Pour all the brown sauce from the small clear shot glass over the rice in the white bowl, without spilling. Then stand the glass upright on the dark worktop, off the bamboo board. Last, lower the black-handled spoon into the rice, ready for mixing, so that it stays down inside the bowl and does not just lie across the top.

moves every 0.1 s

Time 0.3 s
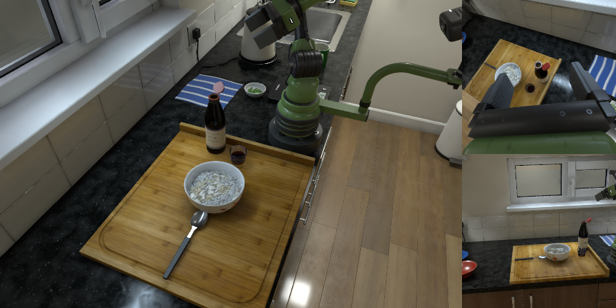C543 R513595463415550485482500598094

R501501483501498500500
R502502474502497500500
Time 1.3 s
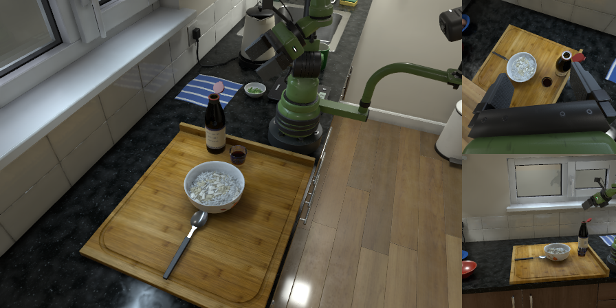C543 R513605438421559482478501598094

R499532476498504488500
R499535478498505488500
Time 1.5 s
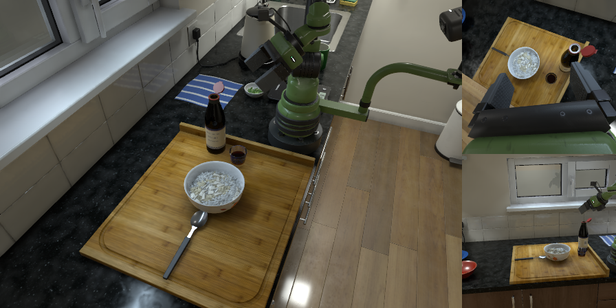C543 R513610434425563482480503598094

R498537481498507487500
R498538484498508487497
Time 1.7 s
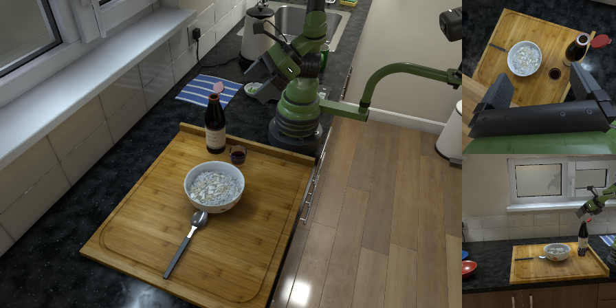C543 R513616430429569485484505599094

R498539488498510487500
R498540491498511487500
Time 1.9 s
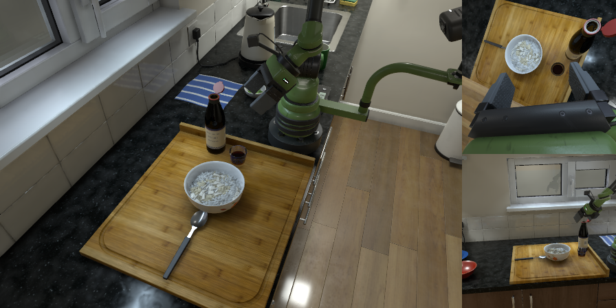C543 R512623428434574488490507599091

R497540495499513487500
R497541498499514487496
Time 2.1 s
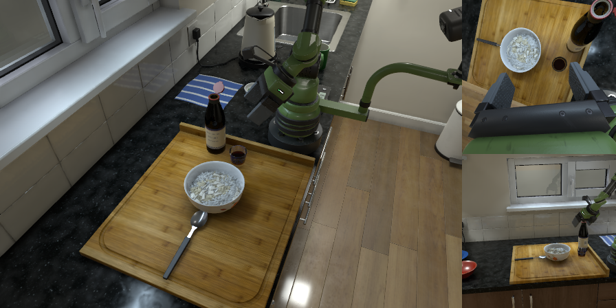C543 R512628427437577491496509600091

R496540502500516488500
R496540505500517489497
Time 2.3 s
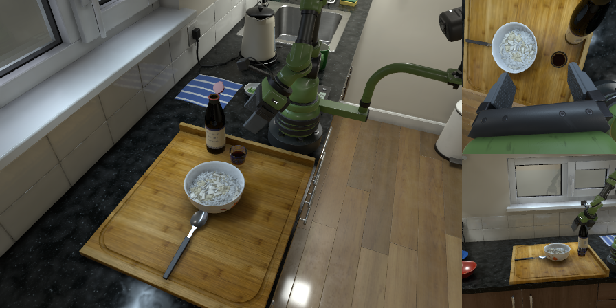C543 R511637427444583497508509599087

R495540509501518491500
R495539513502519492500
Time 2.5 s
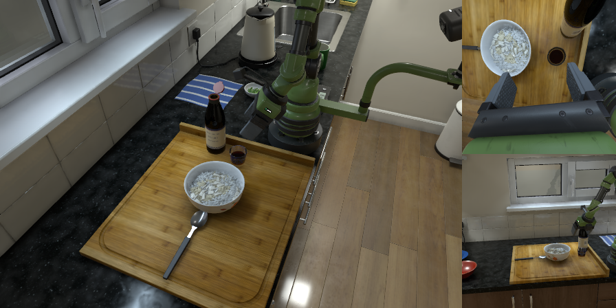C543 R510644428449586503518508598084

R494537517503520494500
R494534519504520496500
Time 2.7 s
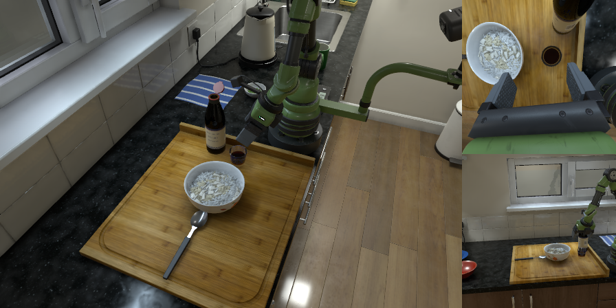C543 R509650430453588510530505595084

R494528518504517498500
R495520515504512499500
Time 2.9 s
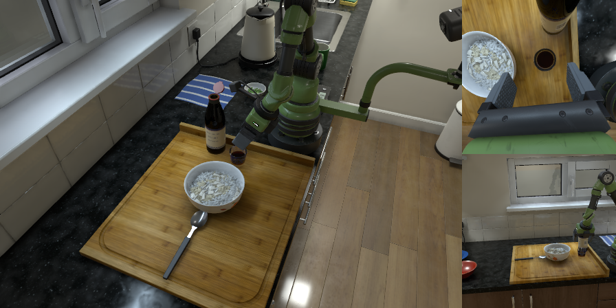C543 R508656434456588517541502591084

R496511510503507500500
R498505505
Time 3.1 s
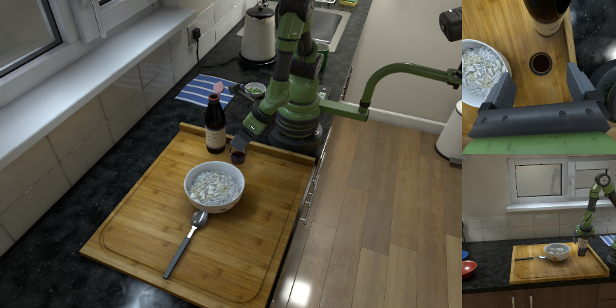C543 R508658435457588521545501589084

hold
hold
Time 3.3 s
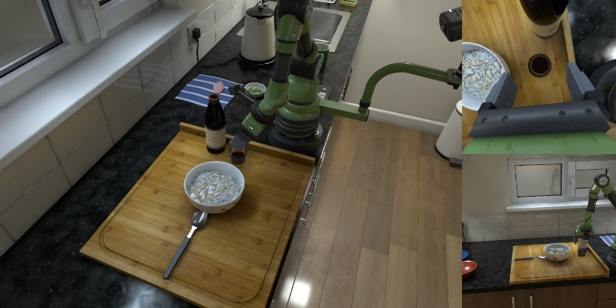C543 R507659436458588522546500589084

hold
R499503500
R499507500
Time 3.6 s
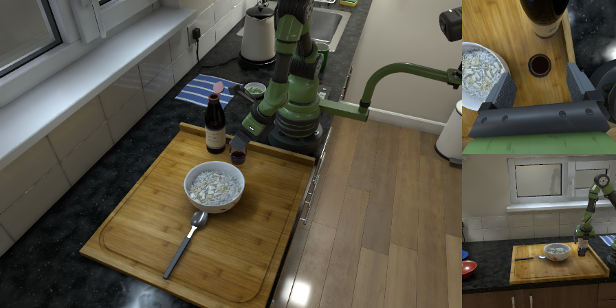C543 R507659436457588522546500589084

R498513501
R497518501
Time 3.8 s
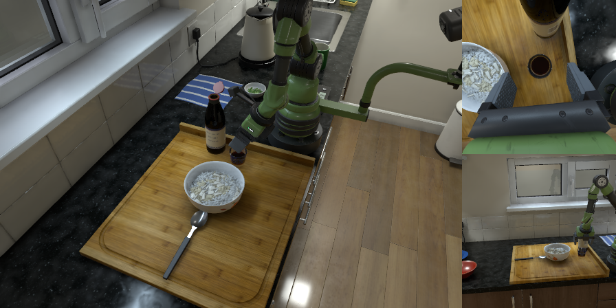C543 R507661436457588522546500589084

R496521502
R496523502
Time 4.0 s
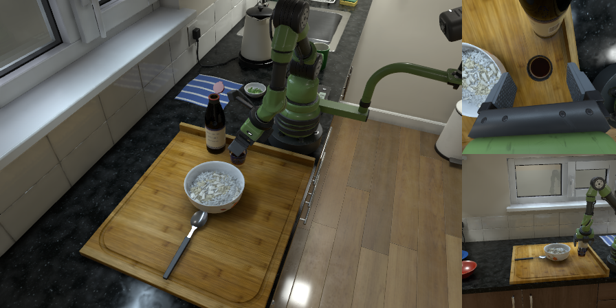C543 R506664436457588523546500589084

R496524502
R496525502
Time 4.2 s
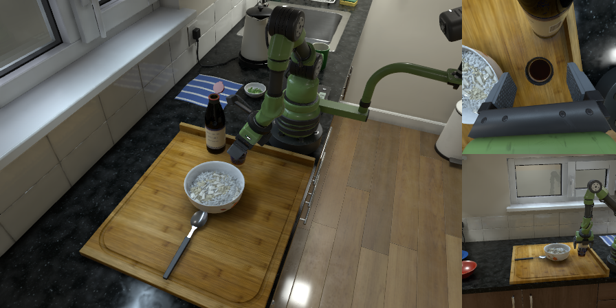C543 R505668437457588523546500589084

R496525502
R496524502
